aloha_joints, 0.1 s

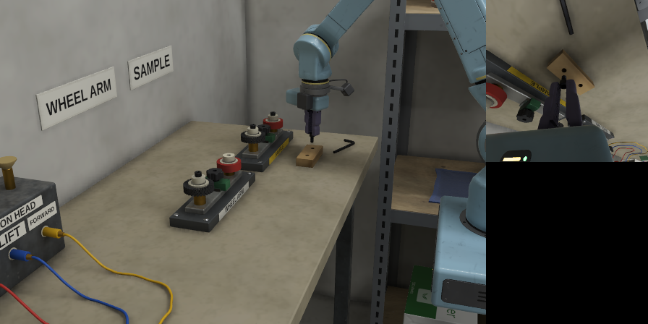R joints 29 25 12 115 -20 47 -83, 479 -145 918, 1 0 -100, -86 51 -1, 10. Torso joints 468. Camera 190 1119 1337, 33 -87 -36, -94 -34 -3
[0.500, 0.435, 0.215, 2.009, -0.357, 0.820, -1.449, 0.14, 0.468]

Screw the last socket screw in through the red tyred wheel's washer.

[0.495, 0.392, 0.262, 1.960, -0.388, 0.933, -1.565, 0.00, 0.467]
